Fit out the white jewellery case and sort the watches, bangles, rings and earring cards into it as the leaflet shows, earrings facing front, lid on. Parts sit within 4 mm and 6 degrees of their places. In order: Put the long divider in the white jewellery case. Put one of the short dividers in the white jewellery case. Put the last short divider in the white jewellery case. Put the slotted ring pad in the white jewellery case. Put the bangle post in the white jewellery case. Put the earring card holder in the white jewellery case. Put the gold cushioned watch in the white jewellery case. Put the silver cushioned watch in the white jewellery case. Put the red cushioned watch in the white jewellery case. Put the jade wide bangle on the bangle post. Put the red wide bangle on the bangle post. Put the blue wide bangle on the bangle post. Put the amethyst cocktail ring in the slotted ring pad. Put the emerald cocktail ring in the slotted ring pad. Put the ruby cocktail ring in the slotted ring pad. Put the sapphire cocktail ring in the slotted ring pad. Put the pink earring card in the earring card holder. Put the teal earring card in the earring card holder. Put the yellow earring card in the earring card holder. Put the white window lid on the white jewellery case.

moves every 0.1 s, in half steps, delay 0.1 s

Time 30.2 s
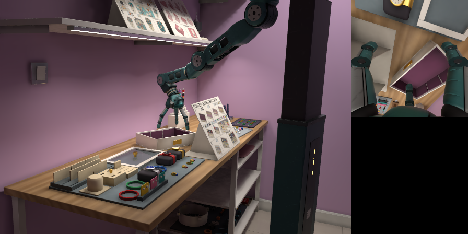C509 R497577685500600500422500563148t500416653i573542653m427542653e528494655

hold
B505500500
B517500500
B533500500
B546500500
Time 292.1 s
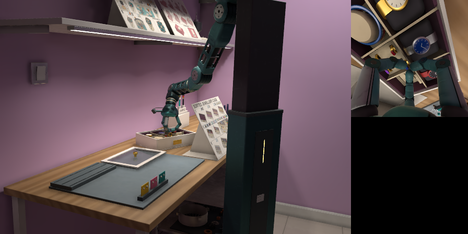C509 R491595726499600500534500594011t500485637i509505634m486508636e531513691

R508506491
R505506496
hold
hold
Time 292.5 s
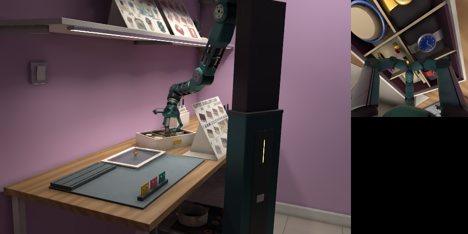C509 R492596724499600500534500594011t500485637i509505634m486508636e532514690

hold
hold
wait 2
R496504498498494497500
R495506497495492494500
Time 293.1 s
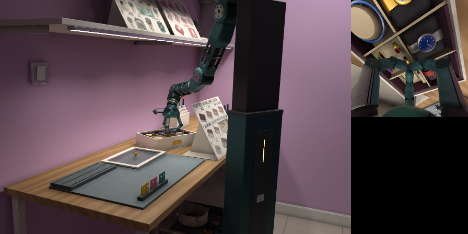C509 R492596724499600500534500594011t500485637i509505634m486508636e532514690

R496512498496494495500
R500518500
hold
R502504499
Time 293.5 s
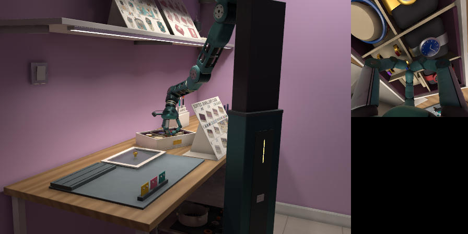C509 R491599724502600497531502595011t500485637i509505634m486508636e529511694

hold
hold
Rt500502499m503497498
Rt500501499m501499499
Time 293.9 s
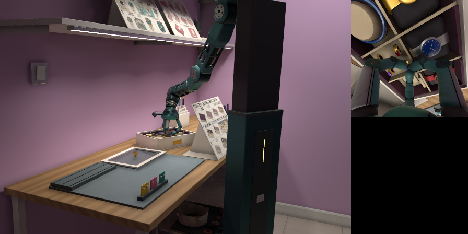C509 R492599724502600498531502595011t500485637i509505634m486508636e529511694

Rt500499500m499500500
Ri501501500m499501500
Rt500499500
Ri503502501
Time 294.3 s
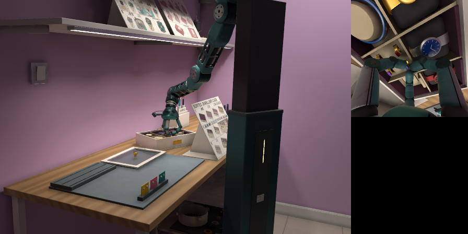C509 R492599724502600498531502595012t500484637i509505634m485508636e529511694

Ri504502502m501499500
R500498500
R500486500i503502502
R500470500
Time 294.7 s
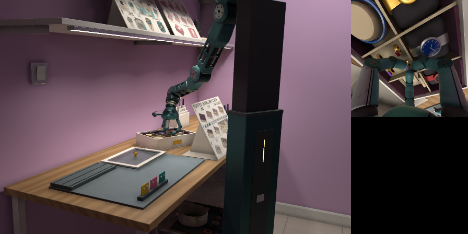C509 R492598724502600498531502595015t500484637i513507636m486508636e529511693

R500454500
R500446500
R500452500
R500464500
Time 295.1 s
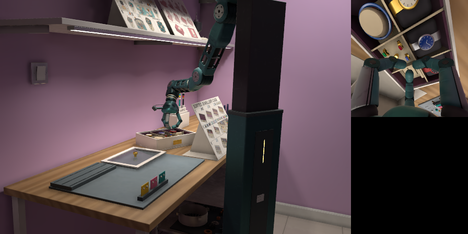C509 R492588724502600498531501595016t500484637i514508636m486508636e532514689

R500482500
hold
R500500500
hold
hold
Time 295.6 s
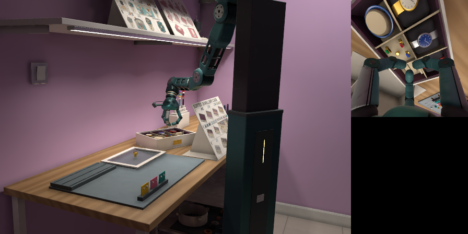C509 R492585724502600498531502595016t500484637i514508636m486508636e532514689

Rt500492507i507504507m493504507
Rt500474515i525514517m475514517
Rt500453517i544526518m456526518
Rt500445509i546527510m454527510
Ri537521500m463521500
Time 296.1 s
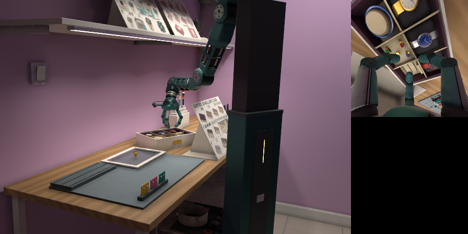C509 R492585724502600498531502595087t500449654i545526656m455526655e532514689

Rt500477497i520512496
hold
hold
hold
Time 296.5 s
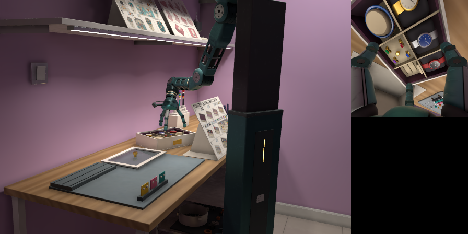C509 R492585724502600498531502595148t500417653i572541653m429541653e532514689

hold
hold
Rt500517507i493496504m507496504
Rt500551511i474485510m523487509
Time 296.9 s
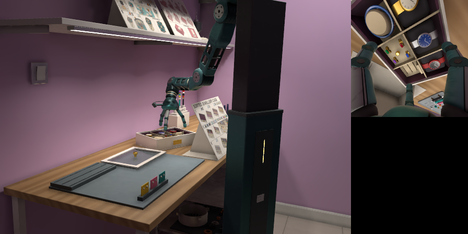C509 R492585724502600498531502595148t500416653i573542653m428542653e532514689

Rt500581502i453473510m542476510
Rt500597478i455474506m549472505
Rt500573471i464479500m536479501
Rt500540477
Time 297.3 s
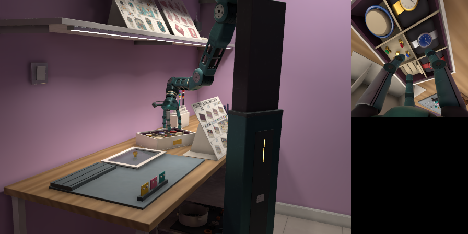C509 R492585724502600498531502595042t500496658i535520663m463522663e532514689

Rt500507495i494497499m503498500
Rt500496503i497498497m502499497
Rt500486510i495497485m506497486
Rt500476513i496498465m508495465
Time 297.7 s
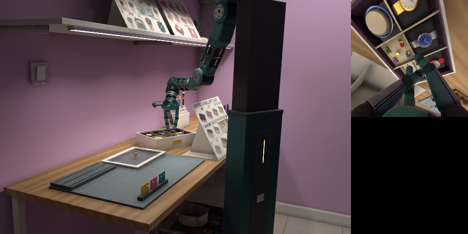C509 R492585724502600498531502595032t500531639i518510661m481511662e532514689

Rt500477511i500500457m500500456
Rt500481507i506504467m493504466
Rt500481508i501500480
Rt500490504i504502496m497502495
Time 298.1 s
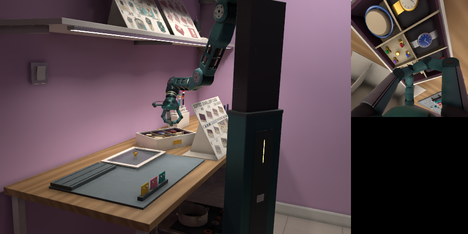C509 R492585724502600498531502595011t500506651i514508617m485509617e532514689

Rt500496501i503501497m499501497
R500500500500502500500
R498506497500516500500m500500498
R495514491501530502500
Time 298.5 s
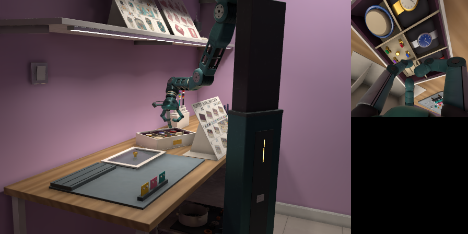C509 R491585724502600498532502595010t500500653i517510613m483510613e532515688

R496518488501536502500
R494516487501538502500
R494516487501538502500
R493516488503538500500
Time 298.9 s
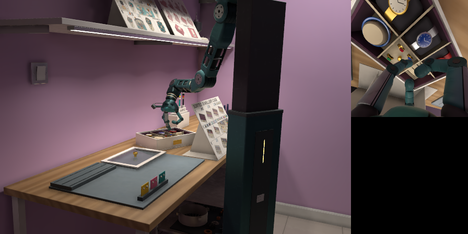C509 R490589721501600498556501583010t500500653i517510612m483510613e536518683

R494516489503538500500
R494516489504536502500
R497510492502522503500
hold
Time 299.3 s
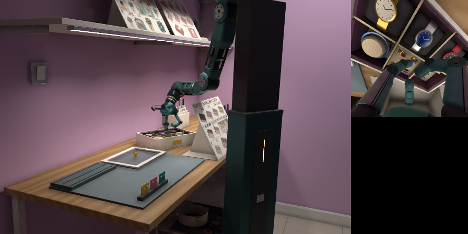C509 R489592719500600500575500566010t500500653i517510612m483510613e539520678

hold
R500500500500500500500
hold
hold
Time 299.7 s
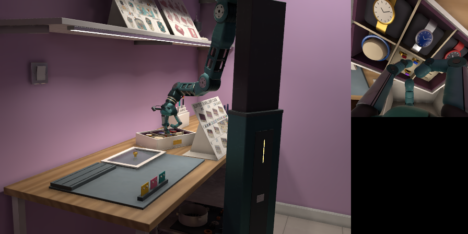C509 R489592719499600500576501565010t500500653i517510612m483510613e539520678

hold
R503508500
R504518502
R504520505
R504516505502500499500
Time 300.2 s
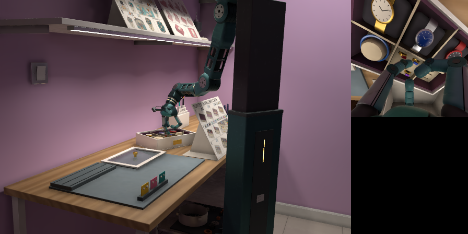C509 R489595719500600500576501565010t500500653i517510612m483510613e539520678

R504510505
R504504505
R502500503
hold
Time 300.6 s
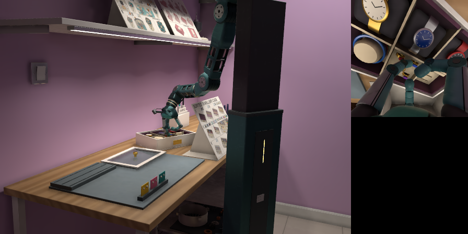C509 R490596720500600500576500565010t500500653i517510612m483510613e539520679

hold
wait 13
R501500502
hold
hold
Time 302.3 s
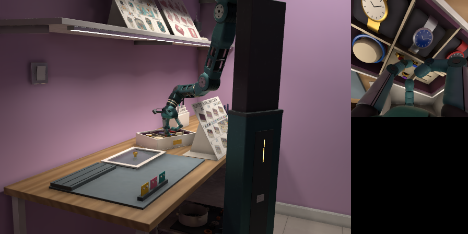C509 R490596720500600500576500565010t500500653i517510612m483510613e539520679

hold
hold
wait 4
R499492498
R499484498
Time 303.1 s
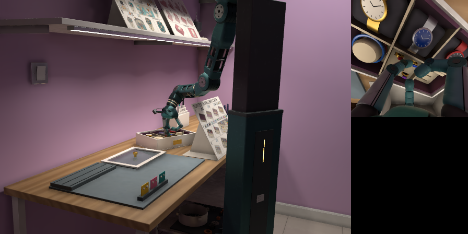C509 R490596720500600500576500565010t500500653i517510612m483510613e539520679

R499480498
R499482498
R500488497
R502496499
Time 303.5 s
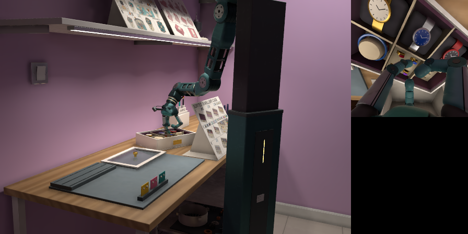C509 R490592720500600500576500565010t500500653i517510612m483510613e540520678

hold
hold
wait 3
R498488507504492499500
R495476517512482498500
